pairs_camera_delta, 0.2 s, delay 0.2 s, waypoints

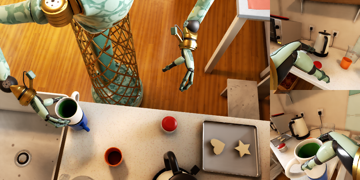R -241 72 852, 81 5 58, 21 91 -37, 71, tips 13 -5 105, 17 79 105, 2 78 105. L 138 -40 882, -65 70 29, -58 -71 40, 81, tips 13 10 103, 18 -87 105, 4 -89 106. Camera 1880, 0 -36 -93

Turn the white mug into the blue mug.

R: position x=+1 y=+1 z=+1 rotation rx=+0.0 ry=+0.5 rz=-0.2 grip=-14 thumb thumb_x=+3 thumb_y=+33 thumb_z=+1 index index_x=-1 index_y=-24 index_z=-1 middle middle_x=+1 middle_y=-13 middle_z=-2 | L: position x=+1 y=+0 z=+0 rotation rx=-0.1 ry=+0.0 rz=+0.3 thumb thumb_x=+0 thumb_y=+1 thumb_z=+0 index index_x=+0 index_y=-1 index_z=+0 middle middle_x=-1 middle_y=-1 middle_z=+0
